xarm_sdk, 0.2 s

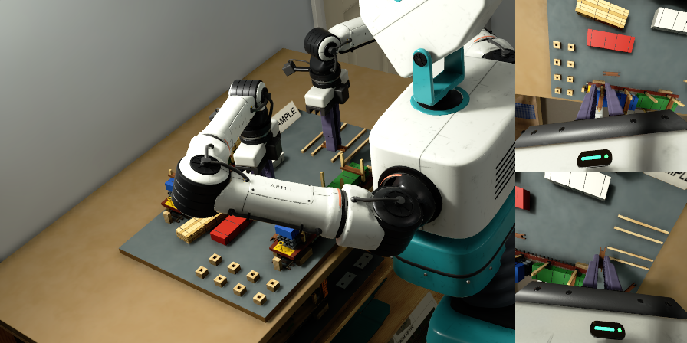R 425 -176 88, 0 0 -100, 9 -100 0, 12. L 405 115 136, 0 0 -100, 23 -97 0, 21. Base. Camera -486 1152 1203, 53 -61 -58, -81 -56 -15
right.set_servo_cartesian([425.1, -176.4, 88.2, -179.8, 0.0, 4.9])
right.set_gripper_position(79)
left.set_servo_cartesian([404.5, 115.0, 135.7, 179.8, 0.1, 13.4])
left.set_gripper_position(139)
base.move(0.0, 0.0, 0.0)

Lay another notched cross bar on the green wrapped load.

right.set_servo_cartesian([407.0, -144.5, 120.3, -180.1, 0.1, 3.1])
right.set_gripper_position(0)
left.set_servo_cartesian([455.7, 118.6, 135.7, 179.7, -0.1, 31.2])
left.set_gripper_position(351)
base.move(0.0, 0.1, 0.0)
